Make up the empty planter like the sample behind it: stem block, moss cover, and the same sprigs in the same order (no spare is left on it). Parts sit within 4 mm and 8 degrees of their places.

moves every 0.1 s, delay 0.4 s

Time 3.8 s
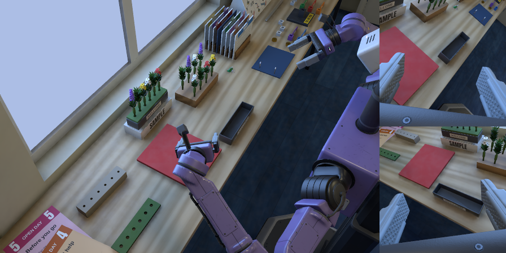C549 R595716516415551488488504599094e709734544 L509726428514549586597475498094e553735325

hold
B502500504
B509500513
B518500527
L498501500 B528501541
R495501501 B536502554
L497501499 B543503565
B549503572
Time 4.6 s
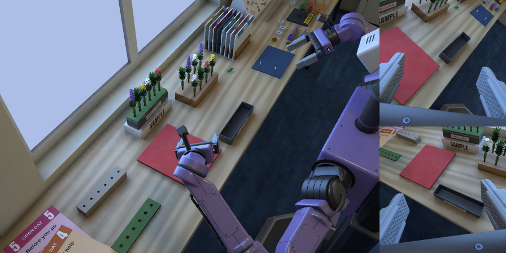C549 R591716515415551485485504599094e703734547 L507726425511549586597476501094e553735324

R499500499 B553504577
B555504581
L499501499 B556504583
B555504580
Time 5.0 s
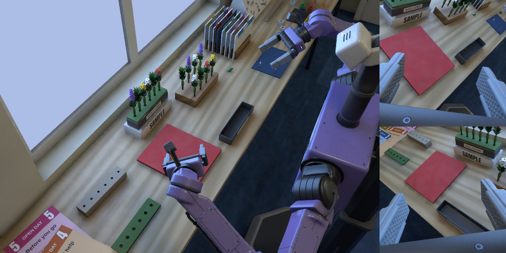C549 R557716512420551469466504594094e667734563 L493726407494549587595475520094e558735318

B552504577
B547503571
B542503561
L502499501 B535502550
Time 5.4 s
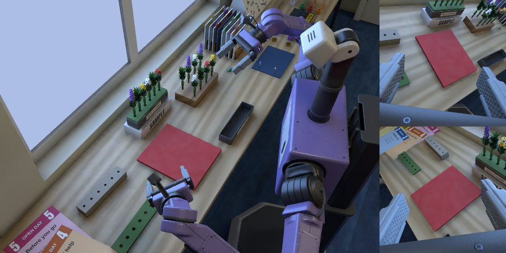C549 R524716502428551454448504585094e616734575 L482726387477549584589475539094e564735311

B526501538
L501499501 B516501523
B507501511
R504499502 L502498502
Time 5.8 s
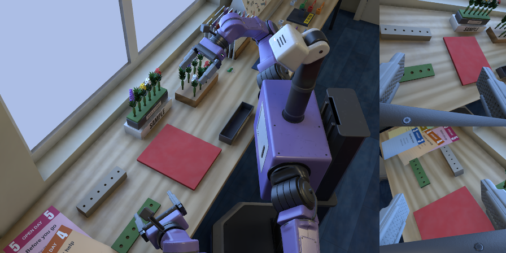C549 R496716488437551441434504575094e574734576 L476727366462549578580475554094e571735307

hold
hold
hold
hold
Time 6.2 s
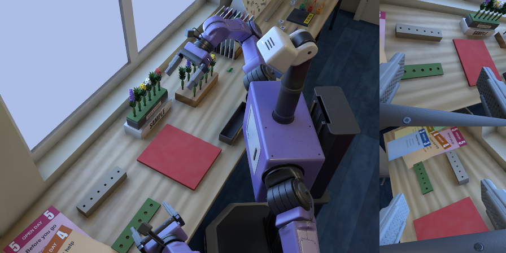C549 R491716484440551439431504572094e564734575 L475726362459549577578475557094e572735307

hold
hold
hold
hold
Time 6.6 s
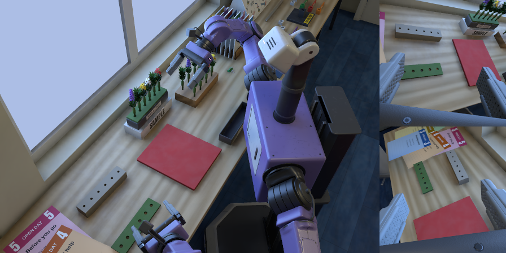C549 R491716484440551439431504572094e565734575 L475726362459549577578475557094e572735307

hold
R489509492502498498480 B500500500
R477518483503496496500
R463529473505494494500
R457534468505494494500
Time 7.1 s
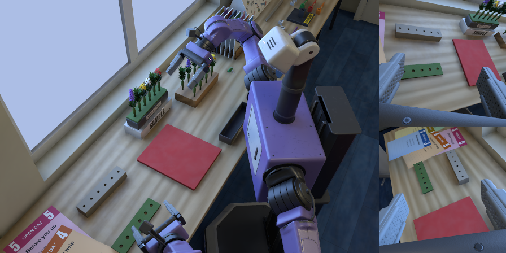C549 R491716484440551439431504572094e564734575 L475726362459549577578475557094e572735307

R455538465505493494500
R456540464505493494500
R457540464504493495500
R457541465504493496500
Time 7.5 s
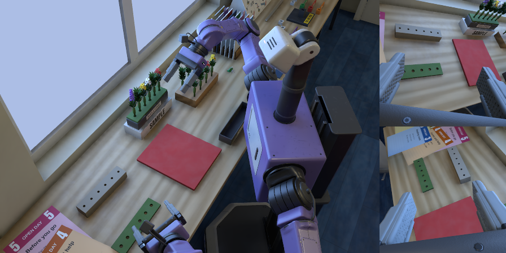C549 R483723478445556438427505569074e554726574 L475726362459549577578475557094e572735307

R456541465504494497500
R456541465504495497500
R456540464504496498500
R456540464503496499500
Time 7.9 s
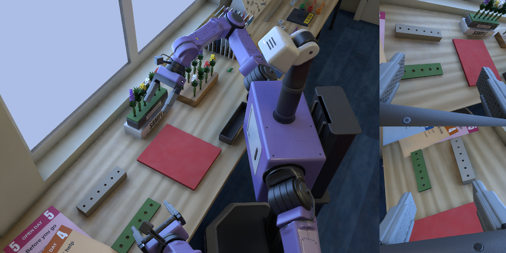C549 R467736466455564437422507562074e536717567 L475726362459549577578475557094e572735307

R455539464503497500500
R455539465503498500500
R454538464502500501500
R454538463502501502500
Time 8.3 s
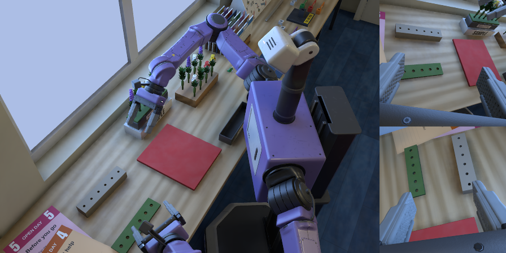C549 R450752452463569438418507557074e519715555 L475726362459549577578475557094e572735307

R454537462502502503500
R456536463502502504500
R461531467501503504500
R469525473501503504500
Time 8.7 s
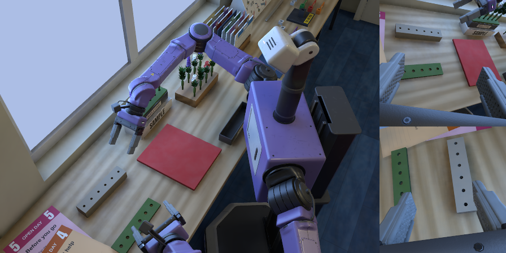C549 R436764441464571439417506555074e505718539 L475726362459549577578475557094e572735307

R480515484
hold
hold
hold
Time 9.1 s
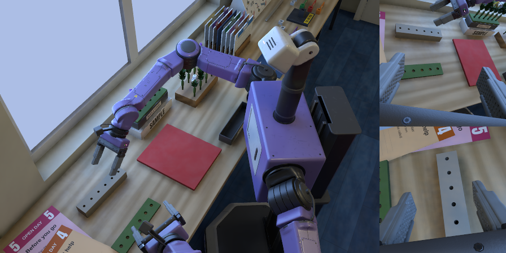C549 R422776429461571442418502557074e497725522 L475726362459549577578475557094e572735307

R500499500
hold
hold
R500513500499500500489
